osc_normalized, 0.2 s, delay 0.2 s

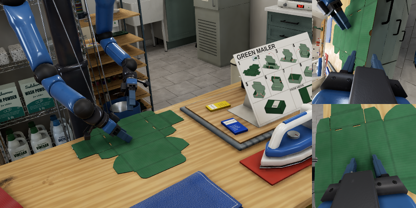R 541 16 931, 0 63 -78, 100 1 0, 50. L 345 136 951, 69 -37 -62, -67 0 -75, 48. Base. Camera 1638 -348 1624, -81 38 -44, 47 87 -11

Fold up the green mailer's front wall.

[0.000, 0.000, 0.000, 0.000, 0.000, 0.000, -0.07, 0.054, -0.033, -0.045, 0.000, 0.000, 0.000, -0.02, 0.000, 0.000, 0.000]
